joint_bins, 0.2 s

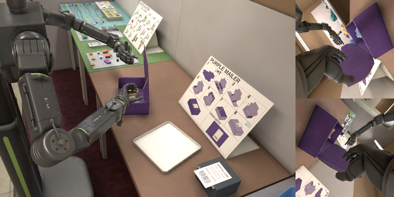R joints -5 59 -28 122 -40 7 2, 461 -166 162, 97 19 -17, -19 98 1, 42, tips 13 12 104, 18 67 105, 3 67 105, -11 67 103, -23 69 91. L joints 55 53 -79 80 -10 51 -15, 557 147 164, 73 -66 -16, 67 75 -2, 53, tips 12 -6 104, 18 -72 105, 4 -72 105, -11 -72 102, -23 -74 92. Torso joints 772. Base. Camera 122 -1001 807, 34 73 -59, 92 -38 6

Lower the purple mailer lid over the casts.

144 121 122 116 126 137 128 133 128 128 128 128 128 128 128 128 128 128 128 128 128 128 128 133 112 129 103 125 143 126 167 128 128 128 128 128 128 128 128 128 128 128 128 128 128 128 128 128 128 128
